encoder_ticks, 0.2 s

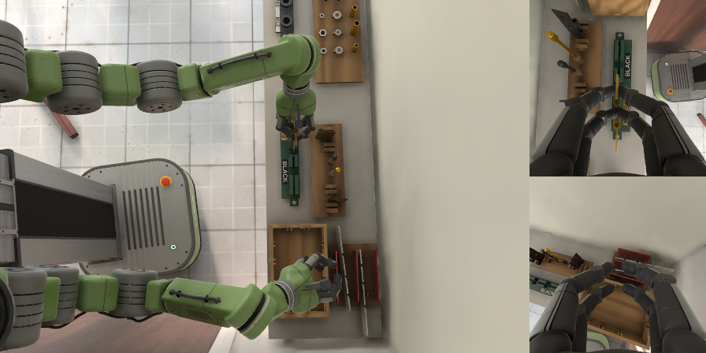R joints 12 -2 39 94 50 -110 109, 619 -244 219, 66 12 -74, 18 -98 0, 12, tips 18 -14 147, 18 14 147, -18 14 146, -18 -14 146. L joints 1 29 17 62 79 -138 52, 607 104 110, -3 -41 -91, -99 12 -3, 0, tips 18 4 146, 18 -7 146, -18 -5 145, -18 5 145. Torso joints 751. Camera 495 -158 1261, 2 14 -99, 99 -14 0
2181,2022,2489,3118,2617,799,3288,12,18,-14,147,18,14,147,-18,14,146,-18,-14,146,2061,2383,2240,2748,2942,475,2643,0,18,4,146,18,-7,146,-18,-5,145,-18,5,145,751

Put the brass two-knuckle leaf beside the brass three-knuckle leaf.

2181,2022,2489,3118,2617,799,3288,11,18,-13,146,18,14,147,-18,13,147,-18,-14,146,2060,2384,2238,2747,2938,480,2639,0,18,-24,127,18,33,114,-18,33,115,-18,-33,115,751
